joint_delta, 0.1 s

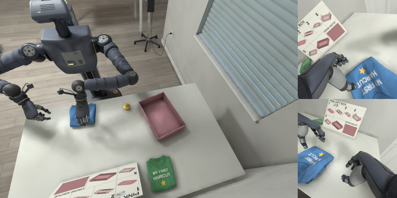R joints 51 78 -52 134 66 -53 62, 445 -204 869, -1 42 -91, 100 8 3, 15, tips 14 26 124, 15 68 125, 7 44 74, -10 40 66, -21 39 59. L joints 78 25 -76 112 52 -89 72, 508 4 862, -6 -5 -100, -98 18 5, 75, tips 15 -3 125, 21 -92 126, 4 -93 125, -12 -93 121, -28 -90 109. Torso joints 554. Base. Camera 955 269 1677, -50 18 -85, 27 96 5

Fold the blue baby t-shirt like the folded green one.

R500500500500500501500500t500500500i500499500m500500500r500500500l500500500 L506470501451528484488482t500489500i500509499m500512500r500513500l500514500 B500500500
